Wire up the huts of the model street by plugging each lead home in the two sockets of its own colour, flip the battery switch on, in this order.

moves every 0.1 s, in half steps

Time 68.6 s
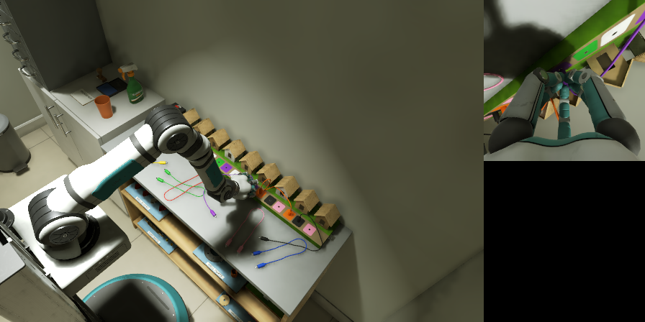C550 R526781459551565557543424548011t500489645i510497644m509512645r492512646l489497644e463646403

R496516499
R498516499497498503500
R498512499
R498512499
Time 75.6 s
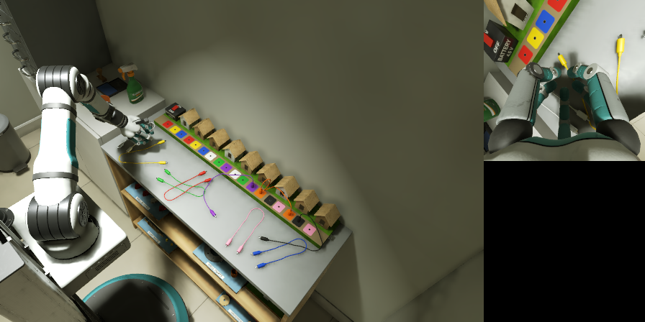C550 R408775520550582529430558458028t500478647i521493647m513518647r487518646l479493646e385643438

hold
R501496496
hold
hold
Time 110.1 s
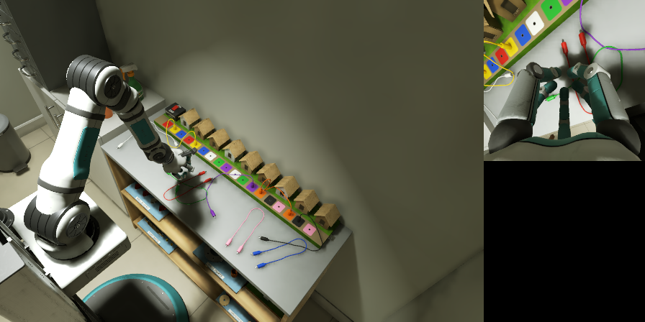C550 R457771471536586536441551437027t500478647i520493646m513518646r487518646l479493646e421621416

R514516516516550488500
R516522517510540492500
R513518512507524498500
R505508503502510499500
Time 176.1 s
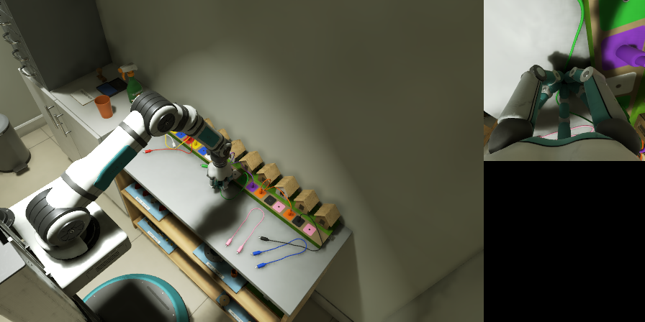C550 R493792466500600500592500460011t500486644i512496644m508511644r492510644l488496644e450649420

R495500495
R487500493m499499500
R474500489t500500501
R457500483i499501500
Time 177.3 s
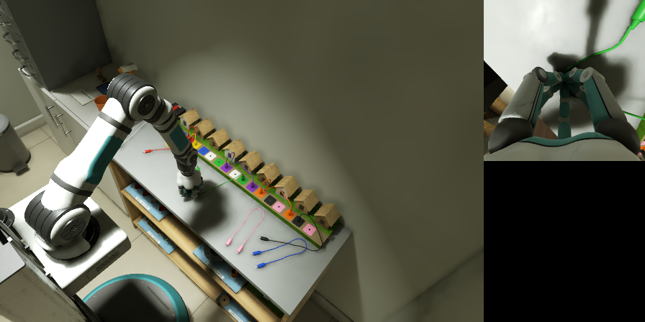C550 R461792454500600500592500460008t500488645i511496644m508510644r494510644l489496644e437636421

R446500478t500501500
R461500482m498498499
R475500485
Rl502500499
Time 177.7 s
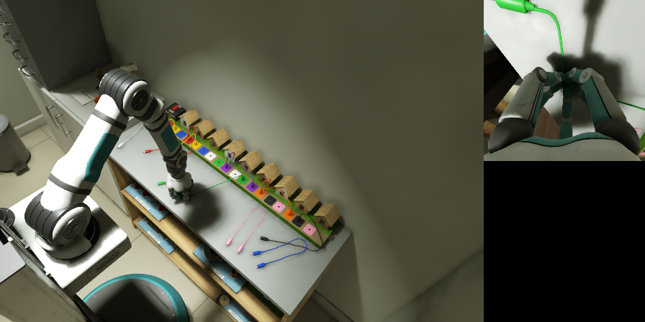C550 R453792451501600501592500460011t500488645i511496645m510510645r498514644l489497644e434633421

R491502494r496493499
hold
hold
Rt500499500i499500499m496499499r497495500l501500500
Rt500493501i506498500m500505500r492501501l494498501
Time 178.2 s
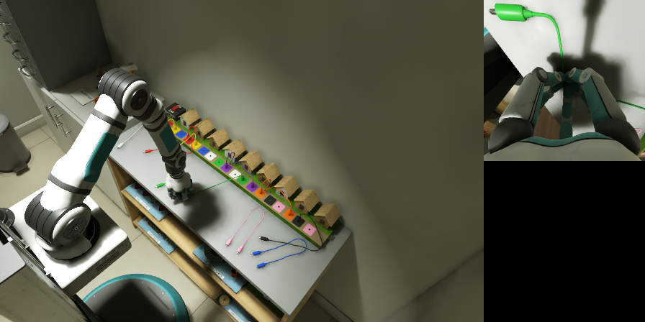C550 R452792451501600501592500460011t500488645i511496645m510510645r499514644l489497644e433633421

Rt500485501i514496501m505511501r487508502l486495502
Rt500484501i516495502m507514501r485511502l483494502
Rt500488501i513496502r484510503
Rt500491501r483506503
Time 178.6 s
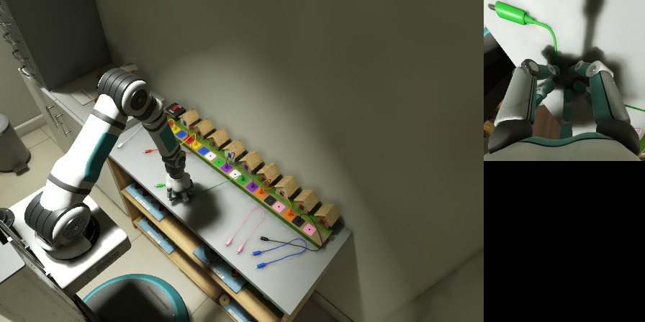C550 R452792451501600500592500460037t500473646i525492646m516522646r492524644l475492646e433633421

Rt500494501r483503503l495498501
Rr483501503l496499501
Rr484499503
Rt500502499i497501499m498497499r492497501l502501499
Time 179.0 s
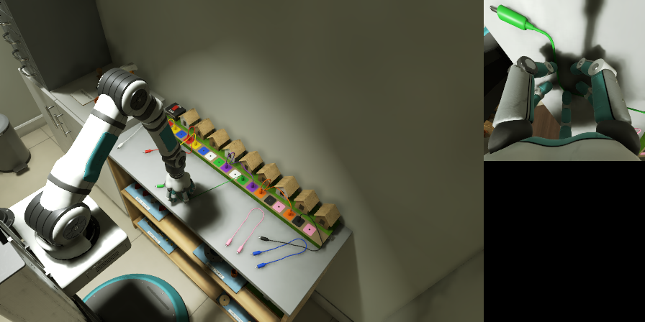C550 R452792451501600501592500460047t500467647i529491647m517524646r485528645l471491646e433633421

Rt500505499i493502498m496495498r498494500l507502498
hold
hold
R501488496t500503499m499498499r498493500l503501499
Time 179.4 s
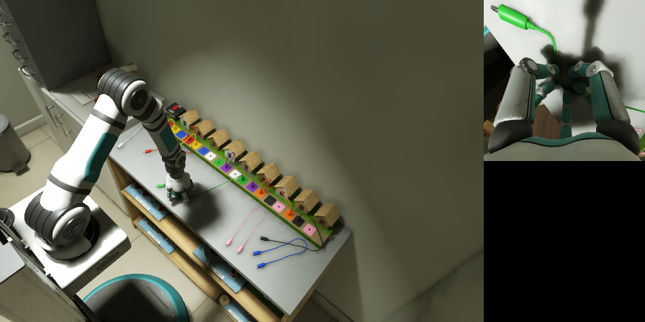C550 R452792450501600500592499460039t500472646i523493645m514520645r488527645l477492645e433633421

R502470499t500501500m500499500r497494500l501500500
R510446503t500498501i507498502m504505502r497500502l494498502
R514432504
R510450501t500497501
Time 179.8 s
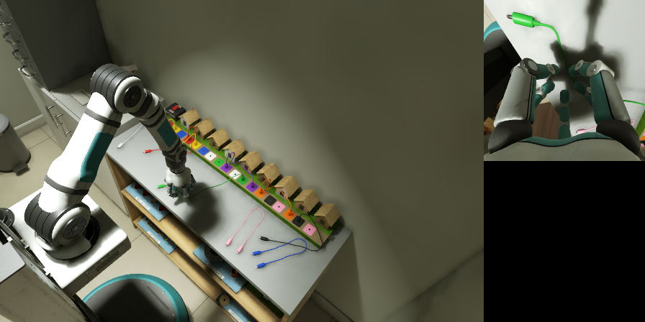C550 R454782451500600500592500460041t500471646i526492646m516522646r483523646l474491646e431626416

hold
hold
hold
hold
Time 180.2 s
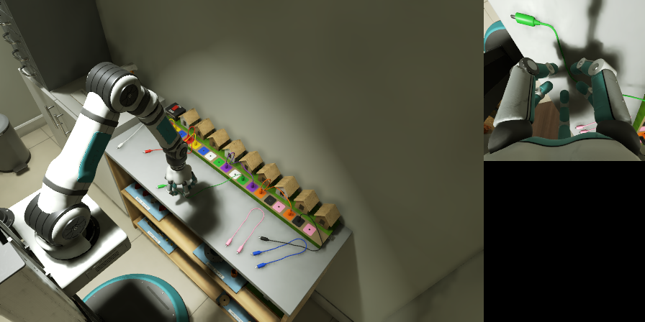C550 R454780451500600500592500460044t500470647i529491647m518524646r483524647l472491646e431625415

hold
R503474503499492502500t500504500i497501500m498498500r502497500l503501500
R508454510496480507500t500505500i495501500m497496500r503495500l504502500
R514450516492464521500t500505500i495502500l505502500
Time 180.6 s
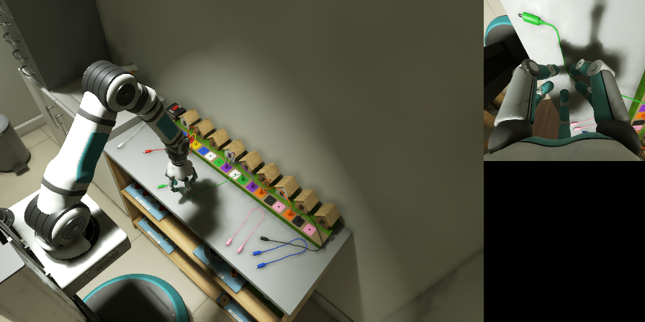C550 R455774453496600498595503469037t500474647i526491647m516522646r485521647l474492647e430622413

R517460521488450536500t500505500i495502500m497496500r503496500l505502500
R520470526491444549500t500501500i499501500m500499500r501499500l501500500
R521480524498444555500t500504499i494502498m497495498r504495498l505502498
R518488519504450555500t500501500i498500500m499499500r501499500l501500500
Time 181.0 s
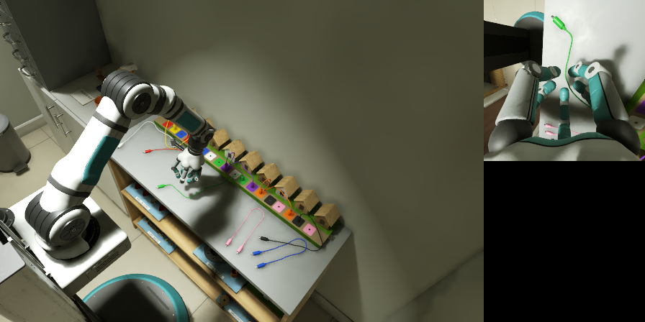C550 R458768458465593486593536507029t500477646i521493646m514518646r487518646l478493646e438630415

R513496514510458550500t500501499i498500499m499499499r501498499l502501499
R504510507509470537500t500504498i495501498m497496498r503496498l505502498
R497520503506482524500t500499500i501500500m501501500r499500500l499500500
R494514498t500502500i497501499m498498499r502497499l503501499
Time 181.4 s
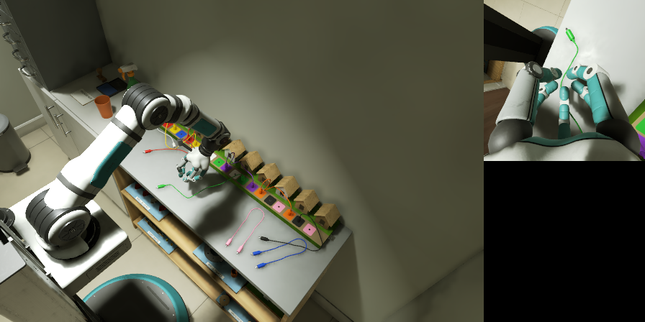C550 R458770460446582482578557526025t500479645i519494645m512517645r489515645l481494645e446642419

R497504497501498504500t500502500i497501499m498498499r502497499l503501499
Rt500503499
Rt500498501i503499502m501501502r498503502l497499502
R492504500
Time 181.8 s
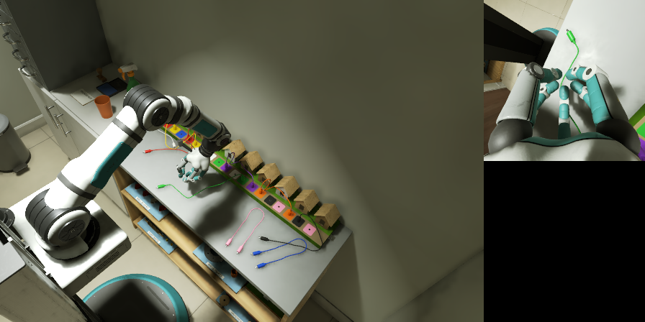C550 R458771460446582482578557527023t500480646i518494645m511516645r489514646l482494645e447644419

R447524505i504499502
R402544510
R396554510r499501500
R417552509498500499500
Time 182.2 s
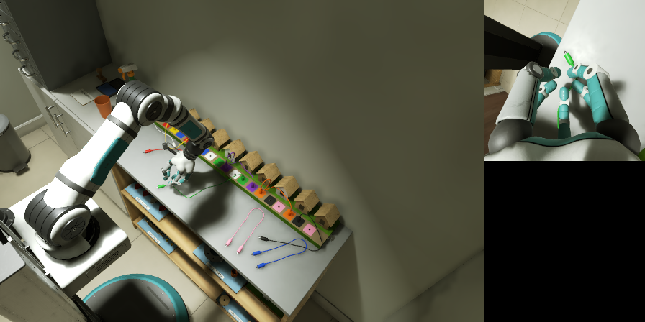C550 R440780462446582481578557527027t500478646i521493647m512517647r487517647l479493647e441645425

R443548506
R462542502
R480536499
R490526497
